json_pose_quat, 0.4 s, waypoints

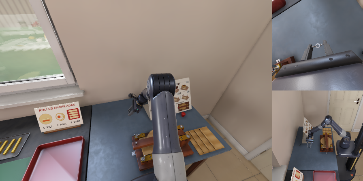R 592 41 899, 11 56 -82, 98 -19 0, 39. Base. Camera 25 132 1566, 76 -20 -61, -25 -97 0
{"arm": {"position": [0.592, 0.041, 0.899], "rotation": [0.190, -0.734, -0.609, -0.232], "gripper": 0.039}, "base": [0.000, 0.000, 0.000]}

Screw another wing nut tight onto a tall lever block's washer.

{"arm": {"position": [0.497, -0.069, 0.931], "rotation": [0.233, -0.607, -0.735, -0.193], "gripper": 0.028}}
